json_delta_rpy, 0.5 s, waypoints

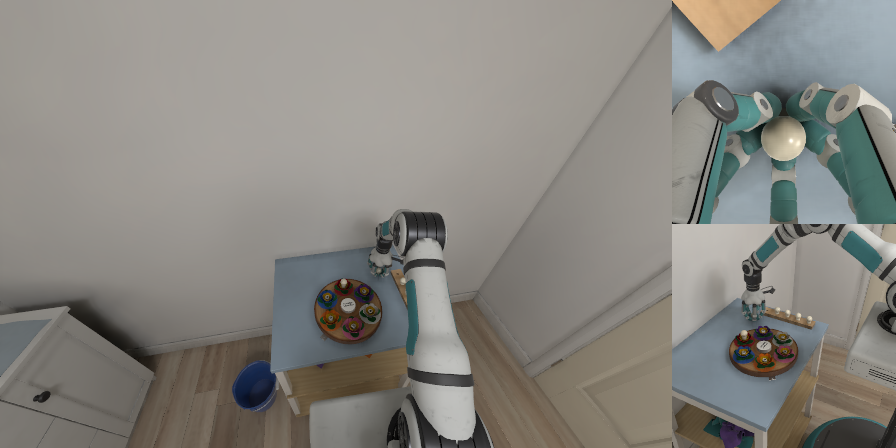R 681 -113 21, 0 0 -100, -6 100 0, 18, tips 0 -17 146, 16 -5 146, 10 13 146, -10 13 146, -16 -5 146. Base. Camera 28 175 873, 77 -10 -63, -13 -99 0

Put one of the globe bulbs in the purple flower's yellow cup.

{"arm": {"position": {"x": -0.5, "y": 1.0, "z": 9.1}, "rotation": {"roll": 0.0, "pitch": 0.0, "yaw": 0.2}, "grip": 0.00, "thumb": {"thumb_x": 0.0, "thumb_y": 5.1, "thumb_z": -2.1}, "index": {"index_x": -8.0, "index_y": 3.0, "index_z": -4.9}, "middle": {"middle_x": -5.0, "middle_y": -7.0, "middle_z": -4.9}, "ring": {"ring_x": 5.2, "ring_y": -6.7, "ring_z": -4.4}, "little": {"little_x": 8.9, "little_y": 3.1, "little_z": -4.8}}, "base": {"forward": 0.0, "left": 0.1, "turn_left": 0.0}}
